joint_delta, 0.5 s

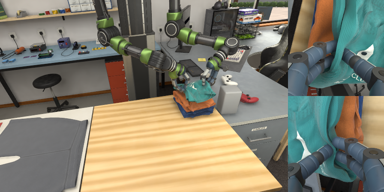R joints -41 3 80 59 -54 104, 368 184 146, -2 35 -94, 6 -93 -35, 0, tips 0 -12 146, 12 3 147, -12 5 147. L joints 46 -6 89 55 -111 69, 358 326 146, 11 -34 -94, 28 -89 35, 2, tips 0 14 147, 12 -5 148, -12 -6 147. Torso joints 841. Base. Camera 1134 -121 632, -83 9 -55, 15 99 -7

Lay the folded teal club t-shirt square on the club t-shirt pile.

R512510420586527391500t500517493i500487494m500488494 L514525407503515442498t500481492i500516492m500513494 B500500500
